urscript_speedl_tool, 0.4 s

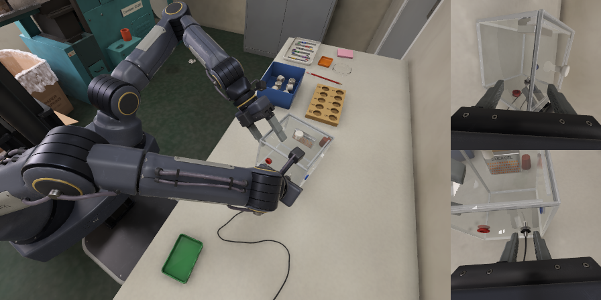R 160 525 287, 43 76 48, 74 0 -67, 26. L 131 469 396, 57 63 -53, 46 -78 -43, 78. Camera 596, -1 79 61, 100 1 0

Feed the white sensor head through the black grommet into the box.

speedl(in_tool([-0.016, 0.000, -0.009, -0.01, 0.08, 0.02]), a=5) # right
rq_move(185) # right
speedl(in_tool([0.000, 0.000, 0.000, 0.00, 0.00, 0.00]), a=5) # left
rq_move(82) # left
